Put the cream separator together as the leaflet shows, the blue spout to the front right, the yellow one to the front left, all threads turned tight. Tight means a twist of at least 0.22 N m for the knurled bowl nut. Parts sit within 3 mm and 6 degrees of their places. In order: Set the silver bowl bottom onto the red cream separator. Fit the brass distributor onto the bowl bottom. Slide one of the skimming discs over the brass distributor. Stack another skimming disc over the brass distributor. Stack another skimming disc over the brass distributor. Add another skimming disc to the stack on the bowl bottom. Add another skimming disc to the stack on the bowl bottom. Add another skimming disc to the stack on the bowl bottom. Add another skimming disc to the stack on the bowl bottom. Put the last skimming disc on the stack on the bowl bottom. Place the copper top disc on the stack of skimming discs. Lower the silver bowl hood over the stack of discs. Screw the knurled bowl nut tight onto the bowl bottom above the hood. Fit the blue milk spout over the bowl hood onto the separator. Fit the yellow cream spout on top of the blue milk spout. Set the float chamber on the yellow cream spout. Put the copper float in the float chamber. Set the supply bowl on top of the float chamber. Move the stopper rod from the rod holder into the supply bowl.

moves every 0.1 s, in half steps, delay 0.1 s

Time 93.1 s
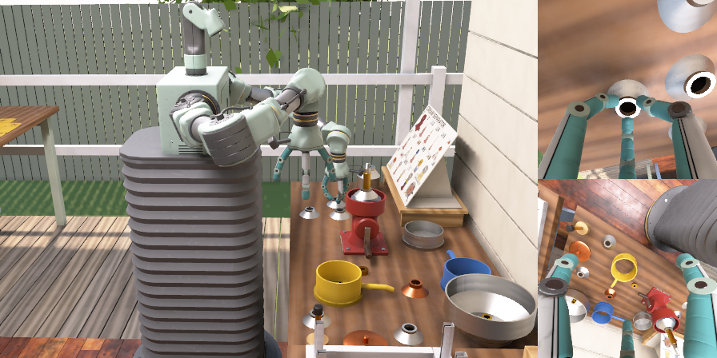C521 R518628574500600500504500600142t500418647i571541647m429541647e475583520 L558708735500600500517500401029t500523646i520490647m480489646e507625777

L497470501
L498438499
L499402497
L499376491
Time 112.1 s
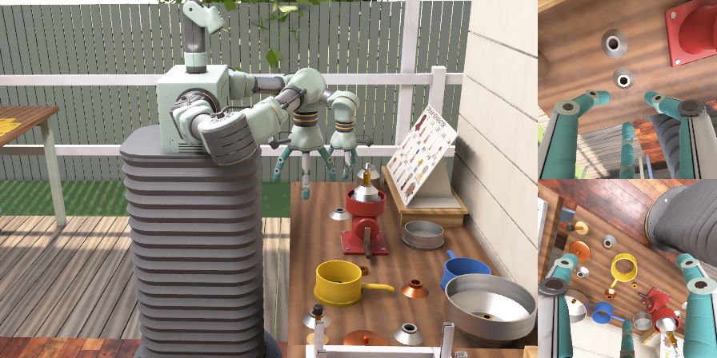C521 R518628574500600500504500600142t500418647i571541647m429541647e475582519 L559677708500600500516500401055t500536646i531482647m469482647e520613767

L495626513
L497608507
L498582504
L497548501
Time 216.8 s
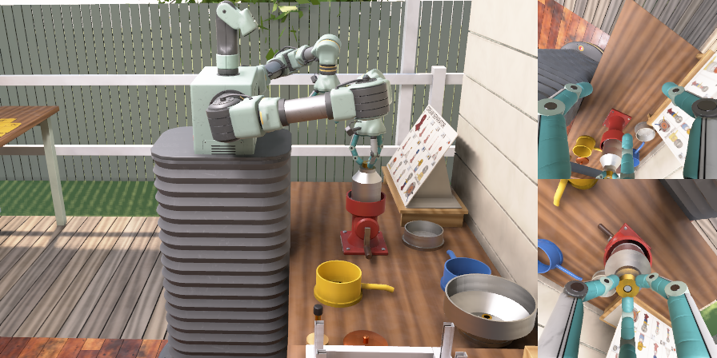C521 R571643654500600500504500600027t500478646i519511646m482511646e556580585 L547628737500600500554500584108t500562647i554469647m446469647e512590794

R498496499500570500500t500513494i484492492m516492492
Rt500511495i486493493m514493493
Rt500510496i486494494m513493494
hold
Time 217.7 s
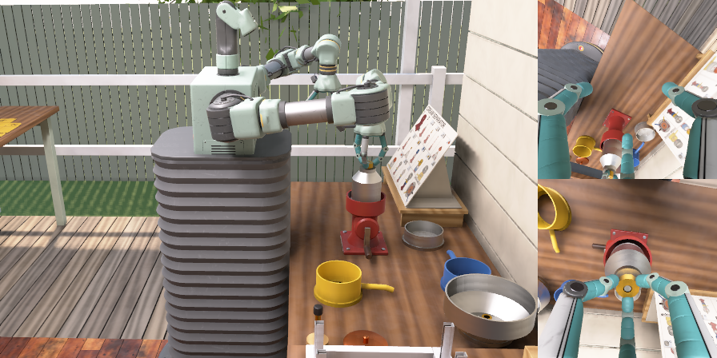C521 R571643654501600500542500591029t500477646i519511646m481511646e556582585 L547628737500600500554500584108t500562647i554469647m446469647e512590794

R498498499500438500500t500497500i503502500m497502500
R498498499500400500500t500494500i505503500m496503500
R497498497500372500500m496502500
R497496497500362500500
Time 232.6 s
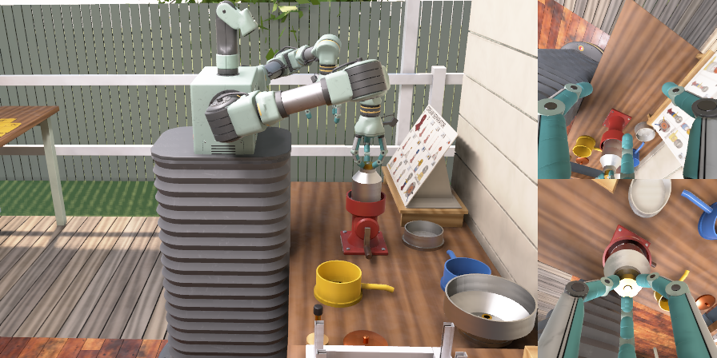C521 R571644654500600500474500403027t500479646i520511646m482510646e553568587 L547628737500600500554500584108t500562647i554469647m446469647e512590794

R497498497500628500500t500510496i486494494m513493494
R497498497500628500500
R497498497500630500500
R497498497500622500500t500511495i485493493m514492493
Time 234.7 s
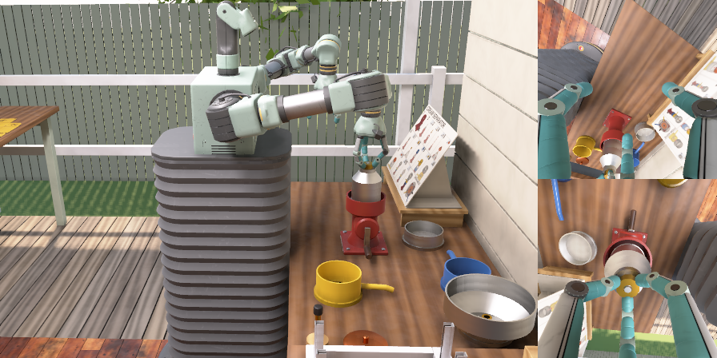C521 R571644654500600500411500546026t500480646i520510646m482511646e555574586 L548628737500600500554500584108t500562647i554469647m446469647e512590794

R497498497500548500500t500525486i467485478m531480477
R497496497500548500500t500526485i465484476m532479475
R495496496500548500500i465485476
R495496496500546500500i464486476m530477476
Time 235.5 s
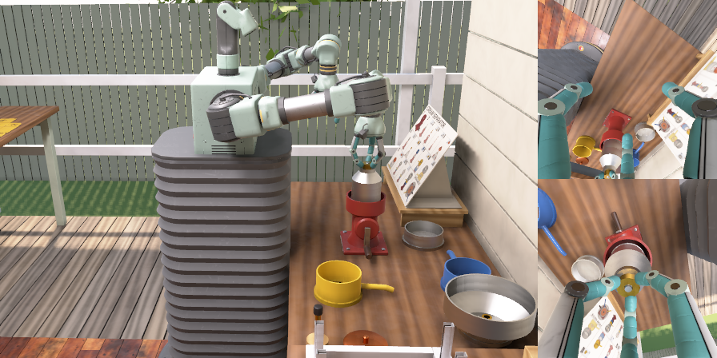C521 R571644654500600500443500582026t500480645i521508646m486514646e555576585 L548628737500600500554500584108t500562647i554469647m446469647e512590794

R496498498500494500500i462490476m526472476
hold
Ri462491476m525471476
hold
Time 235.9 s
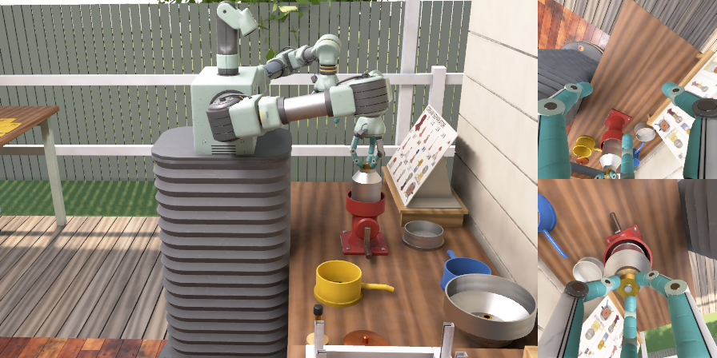C521 R571644654500600500442500581026t500480645i521509646m485514646e555576585 L547628737500600500554500584108t500562647i554469647m446469647e512590794

hold
R497496497t500514494i481492491m516485490
R497494497t500499500i500499500m501500500
Rt500498500i501500500m499501500
R497490497t500498500i502501500m498501500
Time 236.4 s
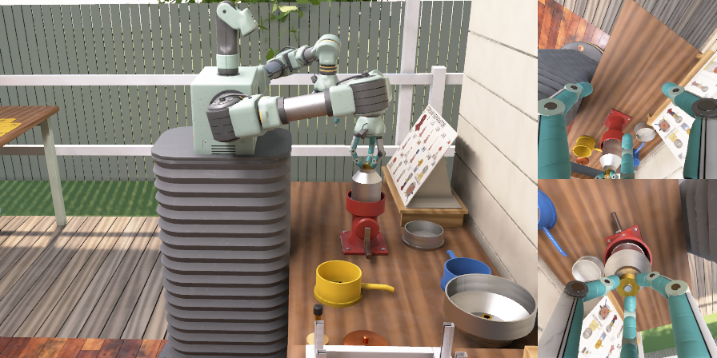C521 R571644654500600500441500581029t500478646i521510647m484515647e555576585 L547628737500600500554500584108t500562647i554469647m446469647e512590794

R497474497t500497499i503502499m497501499
R497454497t500492500i507504500m492502500
R496430498t500484500i513509500m482506499
R496416498t500482501i514510500m481507500
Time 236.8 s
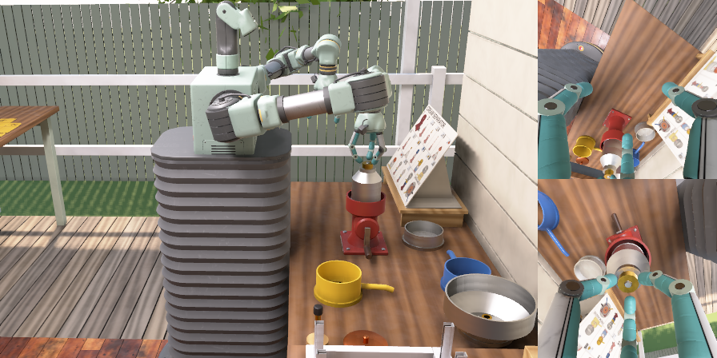C521 R571638653500600500442500581045t500470646i528514646m476517646e554572585 L547628737500600500554500584108t500562647i554469647m446469647e512590794

R498418499i511508500m486505500
R498434499i506504500
R498460499t500497500
hold
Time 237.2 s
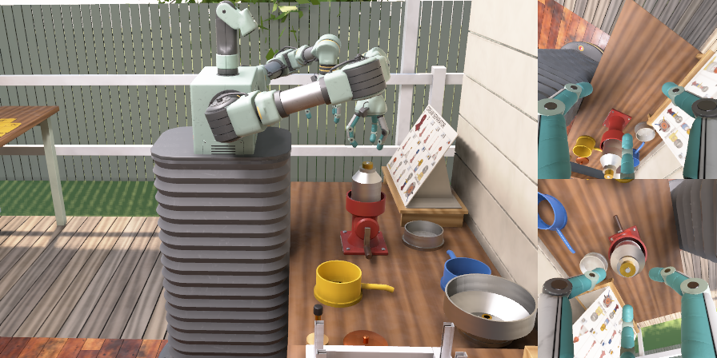C521 R571626654500600500442500581071t500457646i538521646m462522646e552565586 L547628737500600500554500584108t500562647i554469647m446469647e512590794

R497494497
hold
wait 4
R498498499
hold
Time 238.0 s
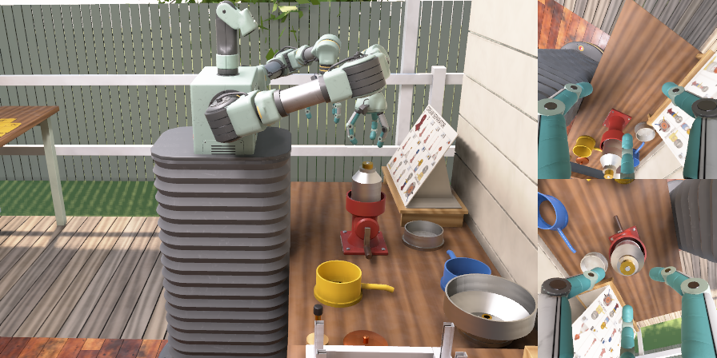C521 R571626654500600500442500581072t500456646i538522646m462522646e552564586 L547628737500600500554500584108t500562647i554469647m446469647e512590794

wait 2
B500500501
B498498509
B494496524
B489493541
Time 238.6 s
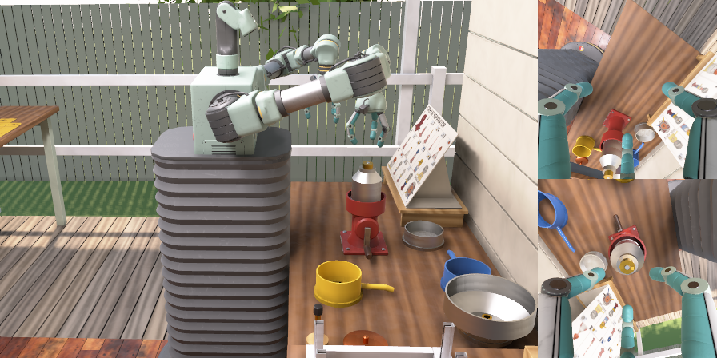C521 R571626656500600500439500579072t500456646i538522646m462522646e553564588 L545629739500600500552500586108t500562647i554469647m446469647e507590795

B485490555
R492496499 B483488566
B482487571
B482487571
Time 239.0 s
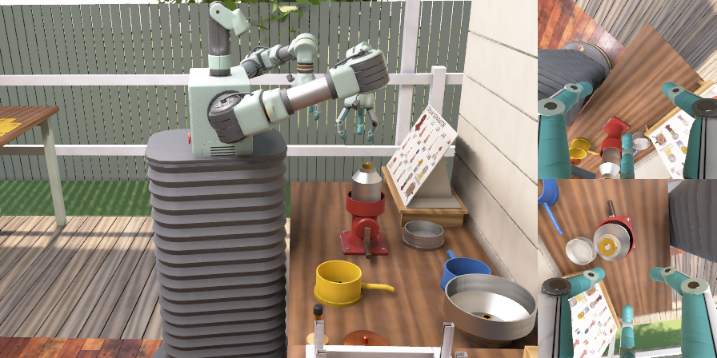C521 R562626672500600500426500567072t500456646i538522646m462522646e557564601 L521628748500600500536500593108t500562647i554469647m446469647e475590796

B483487565
B485489556
B489492542
B493496526
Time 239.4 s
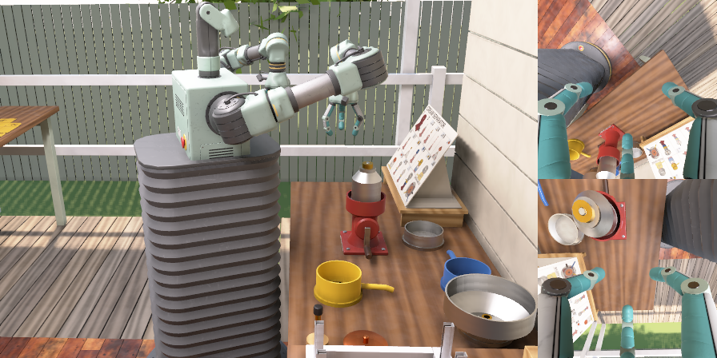C521 R552626683500600500416500554072t500456646i538522646m462522646e559565613 L500628752500600500520500598108t500562647i554469647m446469647e447590793

B497498512
B498498514
B497496527
B494493545
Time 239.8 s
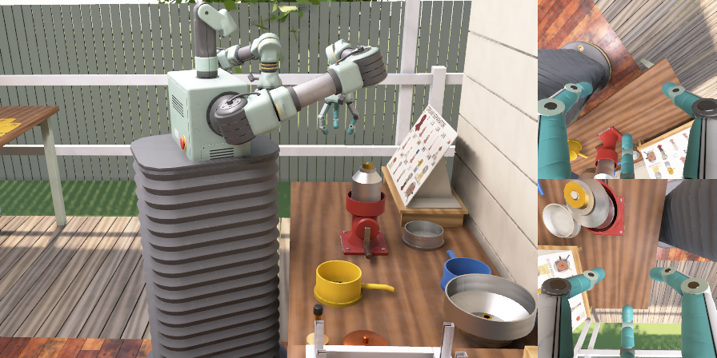C521 R550626688500600500413500550072t500456646i538522646m462522646e560565618 L494629754500600500514500599108t500562647i554469647m446469647e438590791

B491490558
B489489568
B489488572
B490488571
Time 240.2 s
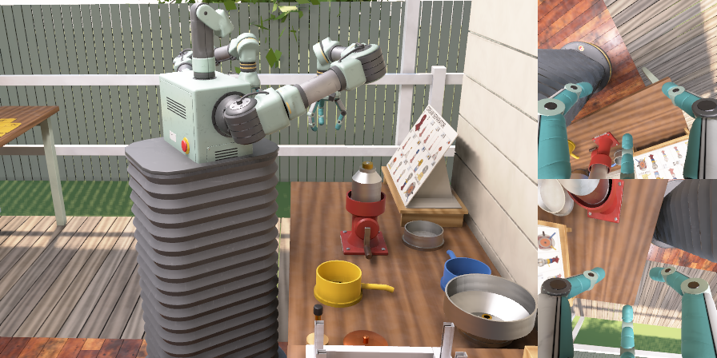C521 R538626700500600500406500533072t500456646i538522646m462522646e561564634 L470628755500600500496500600108t500562647i554469647m446469647e409590781

B491489564
B492491554
B494494540
B496497524
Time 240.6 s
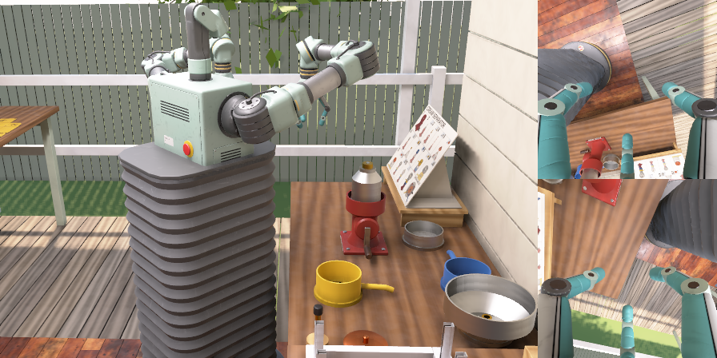C521 R527626710500600500402500517072t500456646i538522646m462522646e560565648 L451628753500600500480500598108t500562647i554469647m446469647e387590769

hold
hold
hold
hold
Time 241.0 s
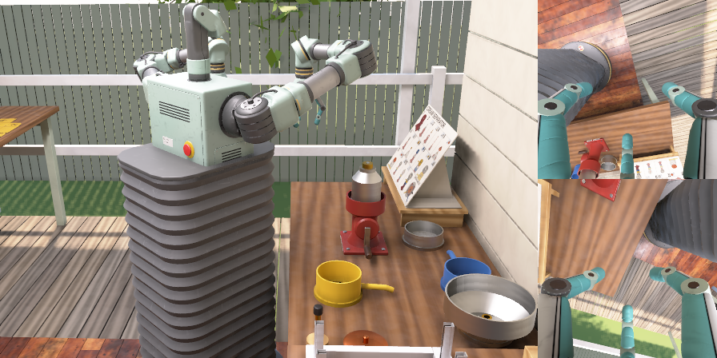C521 R525626711500600500401500516072t500456646i538522646m462522646e560565649 L449628753500600500479500598108t500562647i554469647m446469647e384590767

hold
hold
hold
hold
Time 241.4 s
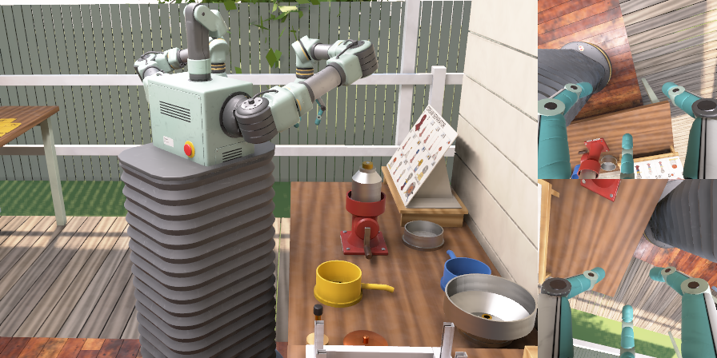C521 R525626710500600500401500516072t500456646i538522646m462522646e560564649 L449628752500600500479500598108t500562647i554469647m446469647e384590767

hold
R518504477500504500500t500496500i503502500m497501500
R536512457500508500500t500488500i510506500m490506500
R559522427500514500500t500480500i517510500m483510500
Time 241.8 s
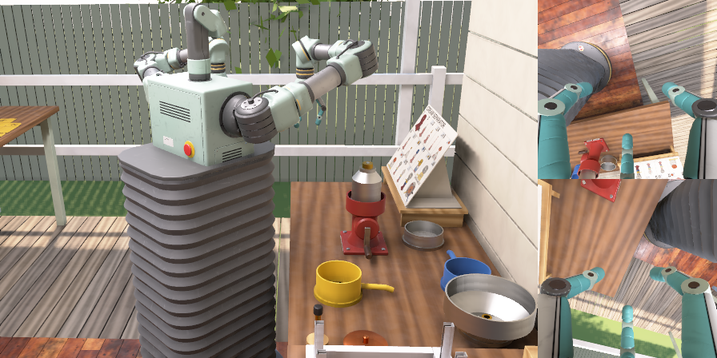C521 R528627708500600500402500518079t500452646i541523646m459524646e562565646 L449628753500600500479500598108t500562647i554469647m446469647e384590767

R576528409500518500500t500477500i522513500m478513500
R585532397500520500500t500473500i524514500m476514500
R589532394500522500500t500483500
R589534394500522500500t500491500
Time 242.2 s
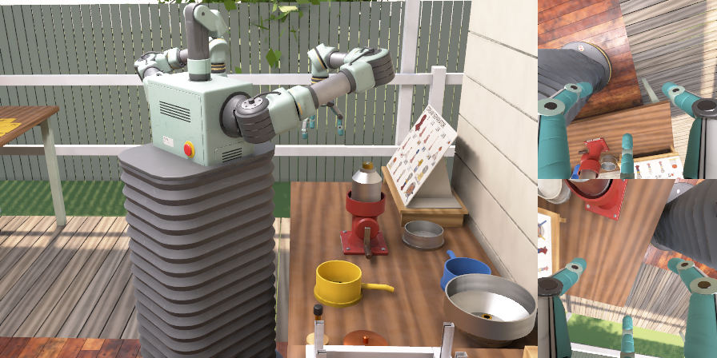C521 R541632692500600500404500528141t500422647i568539647m432539647e571569628 L450628752500600500479500598108t500562647i554469647m446469647e384590767

R588534396500522500500t500497500
R590536397500522500500
R590536395500522500500t500499500
R589536394500520500500
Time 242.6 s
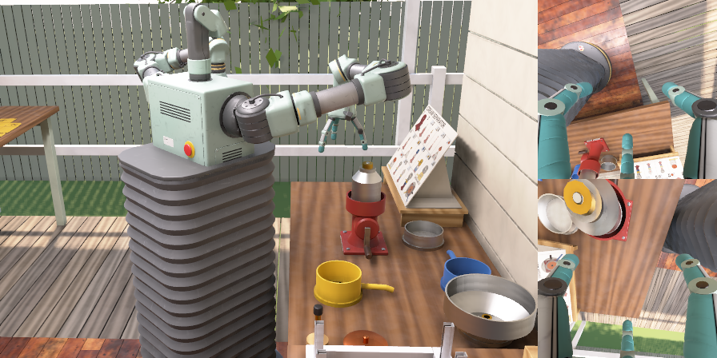C521 R556638675500600501409499541142t500419647i570540647m430541647e577575607 L449628752500600500479500598108t500562647i554469647m446469647e384590767

R589536394498520499500
R588538396498520499500
R588538396498522499500
R588538396500522500500
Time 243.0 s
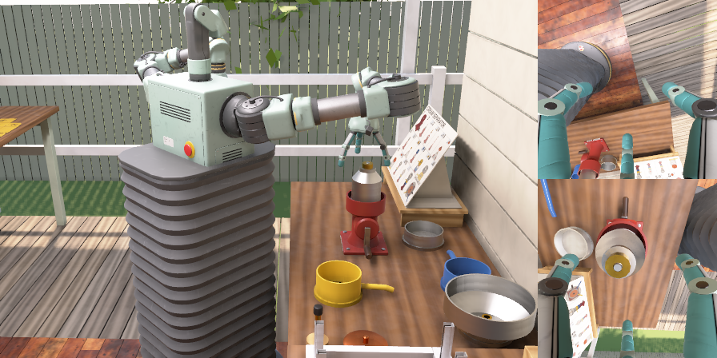C521 R572645658500600500414500552142t500419647i570540647m430541647e577580587 L449628752500600500479500598108t500562647i554469647m446469647e384590767

R588538396500522500500e483524408
R587540398501522498500
R587542398499522497500
R587542398499522497500
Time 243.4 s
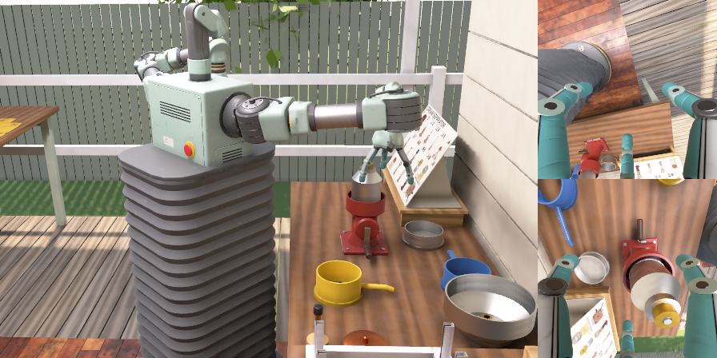C521 R587652640500600501422499562142t500419647i570540647m430541647e573585571 L450628752500600500479500598108t500562647i554469647m446469647e384590767

R587544398498522499500
R586544400500522500500
R584548399500522500500
R585548402500522500500
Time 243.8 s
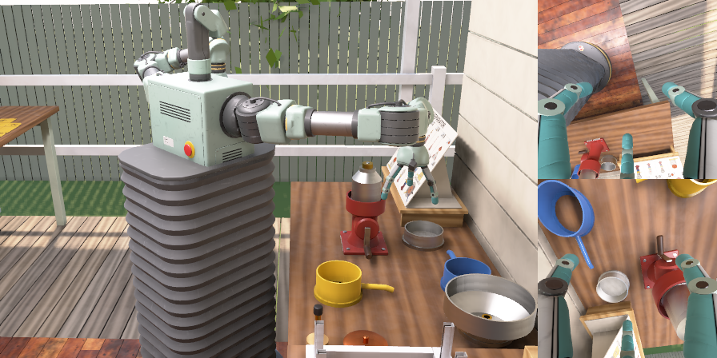C521 R602660623499600501430499572142t500419647i570540647m430541647e570590561 L450628752500600500479500598108t500562647i554469647m446469647e384590767

R584550401499520497500
R583552403499520497500
R581556402499522497500
R579562406500522500500
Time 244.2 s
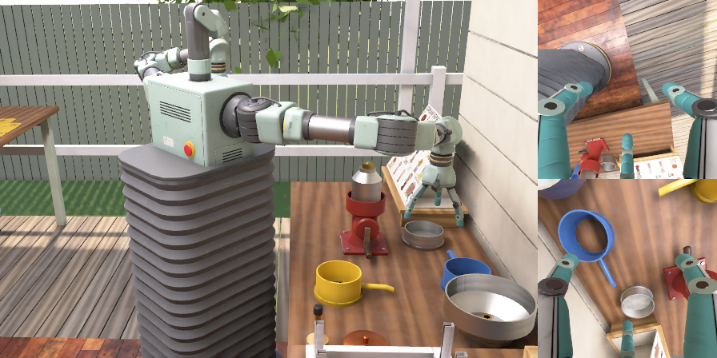C521 R616670607499600500440499580142t500419647i570540647m430541647e568594558 L450628752500600500479500598108t500562647i554469647m446469647e384590767

R578568409500522500500
R573576416499520497500e519530536
R564582425499520497500e523534549
R545580445499516497500
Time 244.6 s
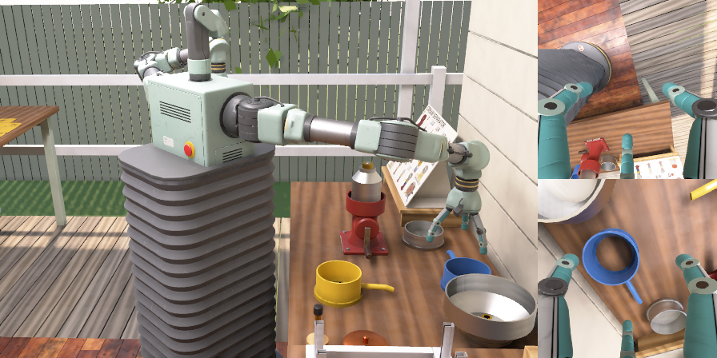C521 R629683592499600500450499587142t500419647i570540647m430541647e570599562 L450628752500600500479500598108t500562647i554469647m446469647e384590767

R525568467499512497500
R508544486
hold
hold
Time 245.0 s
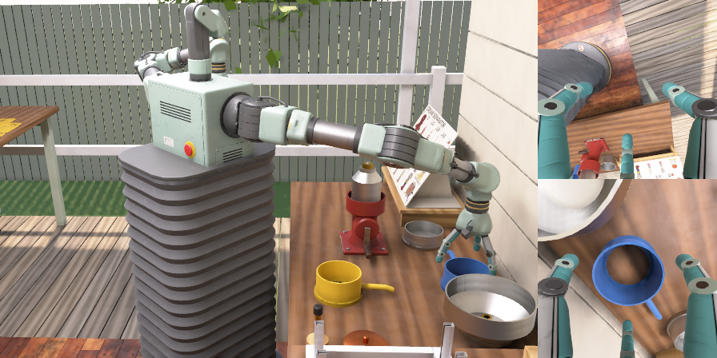C521 R633693588500600500455500589142t500419647i570540647m430541647e572604567 L450628752500600500479500598108t500562647i554469647m446469647e384590767

hold
hold
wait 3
R497494503
hold
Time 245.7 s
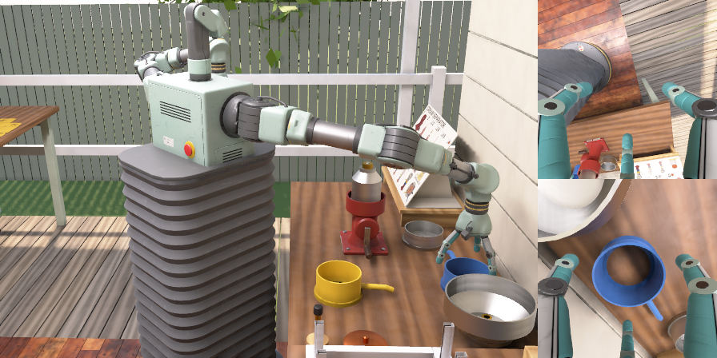C521 R633693588500600500455500589142t500419647i570540647m430541647e572604567 L450628752500600500479500598108t500562647i554469647m446469647e384590767

hold
hold
R494516504t500503500i497498500m503498500
R493538506t500505500i496498500m504497500
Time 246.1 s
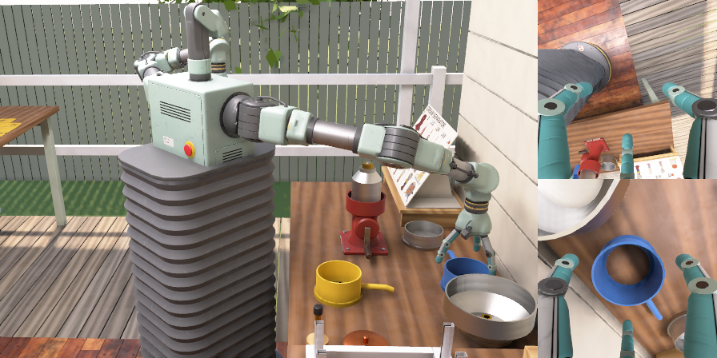C521 R633693588500600500455500589142t500419647i569540647m430540647e572604567 L450628752500600500479500598108t500562647i554469647m446469647e384590767

R493552506i496498500m504497500
R495550502t500504500i496498500m504498500
R496534500t500503500i496498500m504498500
Rt500503500i496498500m504498500
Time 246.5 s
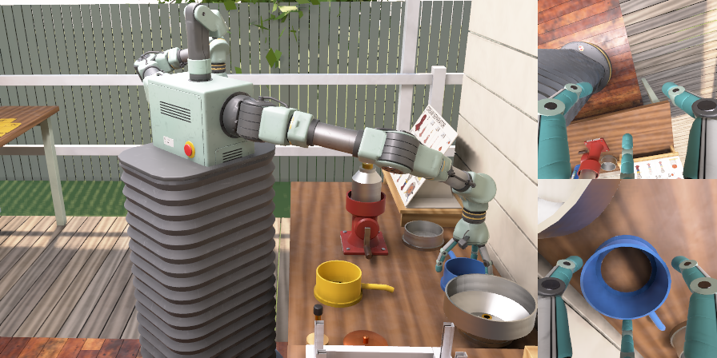C521 R632702589500600500455500589132t500425647i564537647m436537647e573609570 L450628752500600500479500598108t500562647i554469647m446469647e384590767

Rt500503500i497498500m503498500
Rt500503500i497498500m503498500
Rt500503500i497498500m503498500
Rt500503500i497498500m503498500
Rt500503500i497498500m503498500
Rt500498500i496498500m504498500
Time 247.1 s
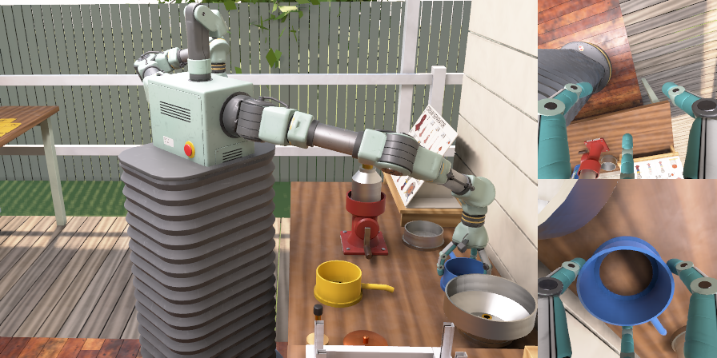C521 R632702589500600500455500589120t500430647i558534647m442534647e573609570 L450628752500600500479500598108t500562647i554469647m446469647e384590767

Ri501500500
Rt500503500i497498500
Rt500510501i491495501m509495501
Rt500514501i484491501m515492501
Ri484491501m516491501
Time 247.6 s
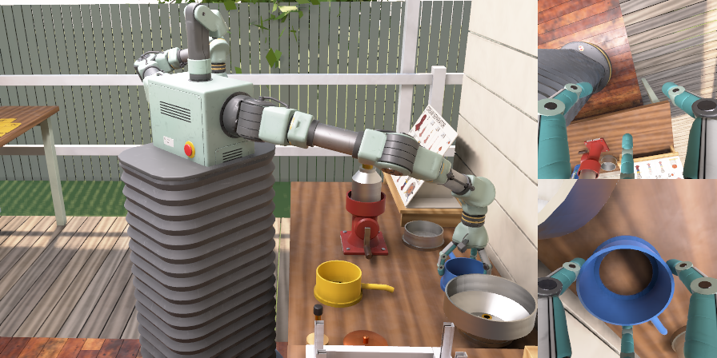C521 R632702589500600500455500589116t500431647i556533647m444533647e573609570 L450628752500600500479500598108t500562647i554469647m446469647e384590767

hold
R497486501i485490501
R497468501
R497446501500496500500
R496424500500486500500
R495412502502474501500
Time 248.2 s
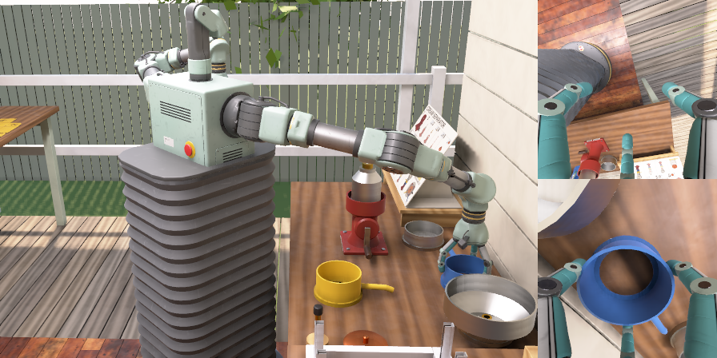C521 R632697589500600500454500589116t500431647i557533647m445533647e572605568 L450628752500600500479500598108t500562647i554469647m446469647e384590767

R492406503502464501500
R491406507500458500500
R487408510500454500500
R486410513500452500500
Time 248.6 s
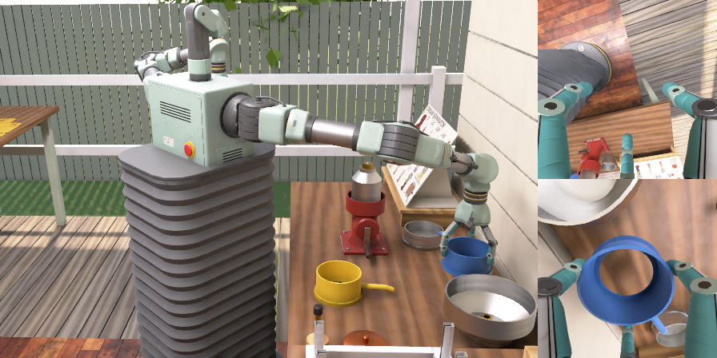C521 R631682590500600500436500577116t500431647i557533647m445533647e570598562 L450628752500600500479500598108t500562647i554469647m446469647e384590767

R483410514500452500500
R481412518500454500500i484491501m514491501
R478412521500454500500
R475414524500454500500
